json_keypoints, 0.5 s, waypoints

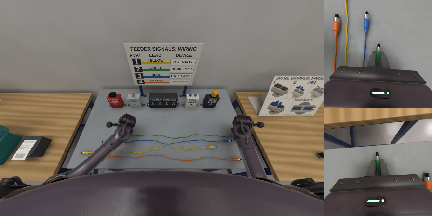R 400 -501 17, 0 -42 -91, -100 0 0, 13. L 402 259 17, 0 42 -91, 100 0 0, 13. Base. Head 0 55. Camera 126 -1 724, 57 0 -82, 0 -100 0
{"right": {"points": [400.4, -449.6, 126.0, 417.1, -500.5, 17.3, 383.6, -500.6, 17.3]}, "left": {"points": [402.1, 208.4, 126.3, 418.3, 258.8, 17.3, 385.1, 258.7, 17.4]}, "base": [0.0, 0.0, 0.000], "head": [0.000, 0.961]}

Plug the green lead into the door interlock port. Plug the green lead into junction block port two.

{"right": {"points": [413.5, -432.3, 186.0, 436.1, -479.7, 77.6, 416.2, -483.8, 77.1]}, "left": {"points": [413.8, 210.6, 181.8, 430.5, 259.2, 72.8, 410.2, 262.0, 72.9]}, "base": [-0.5, 0.3, 0.000], "head": [-0.003, 0.961]}
